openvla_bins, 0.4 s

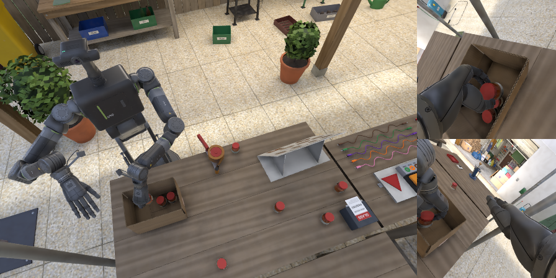R -512 265 950, 21 67 71, 62 48 -63, 30, tips 55 104 74, 27 145 96, 5 153 102, -17 142 101, -40 124 85. L -334 303 1134, 10 31 94, 20 -94 29, 39, tips 15 -18 124, 24 -71 125, 6 -73 126, -10 -43 56, -22 -41 51. Base. Camera 1281, -5 -54 -84

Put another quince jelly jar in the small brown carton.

128 128 128 128 128 128 81 128 128 128 128 128 128 128 128 128 128 128 128 128 128 128 129 152 168 128 128 128 64 127 127 127 128 128 128 128 128 128 128 128 128 128 128 128 128 128 128
